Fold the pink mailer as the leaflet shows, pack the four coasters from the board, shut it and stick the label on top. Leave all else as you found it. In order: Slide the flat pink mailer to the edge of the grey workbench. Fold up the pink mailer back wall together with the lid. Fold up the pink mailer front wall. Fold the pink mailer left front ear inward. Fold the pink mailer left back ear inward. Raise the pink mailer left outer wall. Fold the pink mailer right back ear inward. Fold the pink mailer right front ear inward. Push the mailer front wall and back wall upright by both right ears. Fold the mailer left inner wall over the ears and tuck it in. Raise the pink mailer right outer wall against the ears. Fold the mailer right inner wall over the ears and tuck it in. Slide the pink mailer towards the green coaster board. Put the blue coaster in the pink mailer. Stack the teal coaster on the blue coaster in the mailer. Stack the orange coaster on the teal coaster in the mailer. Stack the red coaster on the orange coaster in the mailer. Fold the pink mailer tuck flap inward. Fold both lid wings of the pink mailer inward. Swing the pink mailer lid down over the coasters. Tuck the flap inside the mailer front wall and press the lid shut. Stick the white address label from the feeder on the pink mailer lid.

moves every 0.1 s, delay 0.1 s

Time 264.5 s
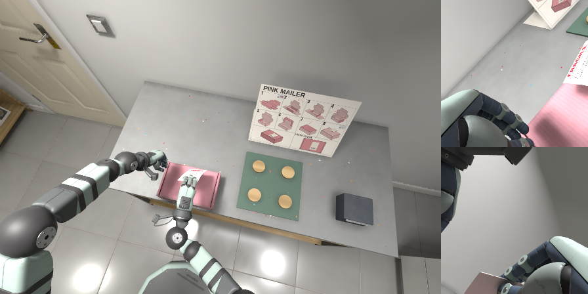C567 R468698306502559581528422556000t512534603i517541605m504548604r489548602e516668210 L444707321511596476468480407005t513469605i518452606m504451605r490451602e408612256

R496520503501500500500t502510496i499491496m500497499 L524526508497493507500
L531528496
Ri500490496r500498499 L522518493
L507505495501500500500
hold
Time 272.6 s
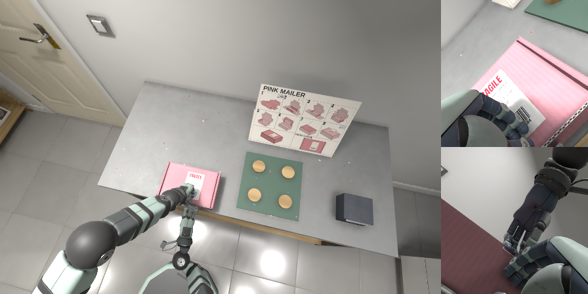C567 R464745285500549587525416548020t513523604i518555605m503555605r489556602e492701198 L469733294505596473478475406005t513469605i518452605m503451606r490451602e434623251

R500493485t500493500i500508500m500513500r500508500 L496485498t500507500i500494500m500490501r500494500
R503489480499499501500t500490500i500510500m500512500r500510500 L492478500t500510500i500491500m500489499r500492500
R511487483498498501500t500489500i500511500m500509499r500511500e524490506 L486480501t500511500i500489500m500491499r500492500
R515488488497498501500t500490500i500509500r500509500e533497496 L482485502t500511500i500489500m500492499r500491500
R517486491497498501500t500494500e539503487 L481487503t500511500i500489500m501492500r500490500
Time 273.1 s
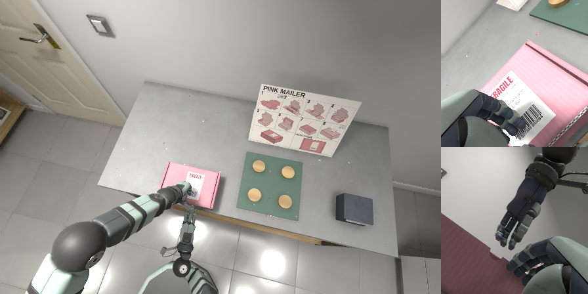C567 R467741278498552586525417551045t512511604i518568605m503570605r489568602e502698199 L465725295505596473478474406028t513480605i518441605m503438606r490442602e430616249

R523480490497497502500e545496487 L476485505t500511500i500489500m501491500r500489500
R531474488497496502500e554485487 L465482506i500493500r500491500
R535471487496495503500e559479482 L458479507
R536470487495494503500e559476475 L455478508
R536470487495494503500e554468475 L456478508
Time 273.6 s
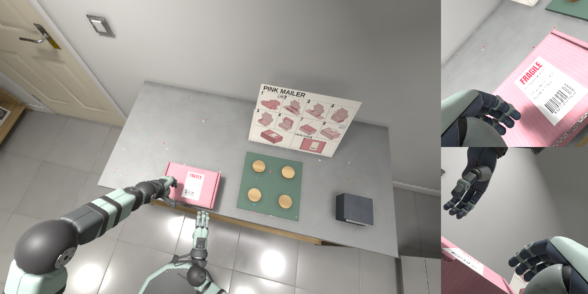C567 R481731273492557582524422557051t512507604i518571605m503571605r489572602e525693192 L450717298505596473478474406050t513492605i518429605m504429606r490429602e420608250

R536470486495494503500e548460478 L456479508
R536471486495495502500e543455477 L456479509
R536472487495495502500e538454472 L456479509
R528478489496496502500 L466484506
R513489493 L483492502
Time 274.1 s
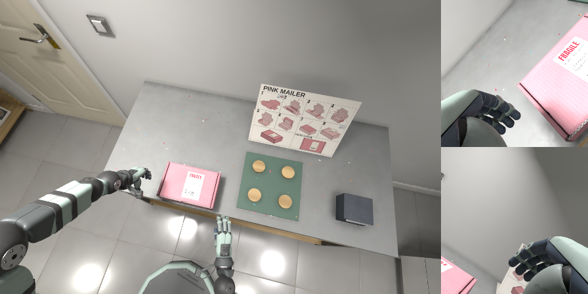C567 R500715266481564574521429567052t512507604i518571605m503571605r489572602e550672178 L425706304505596473478474406051t513493605i518429605m504428606r490428602e403600248

L496498500
hold
hold
hold
R499499499500500500500
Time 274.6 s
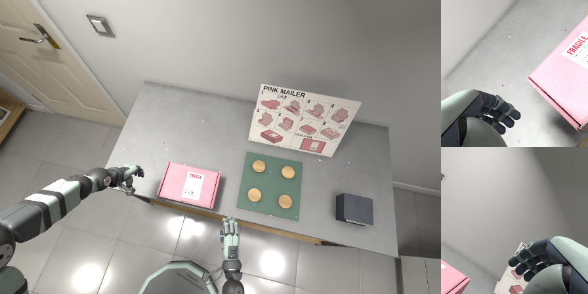C567 R504713264479565573521430568052t512507604i518571605m503571605r489572602e553668174 L421704305504596472478474406051t513493605i518429605m504428606r490428602e401599247

R498499499 L499499498
L499499499
R499500499
hold
hold
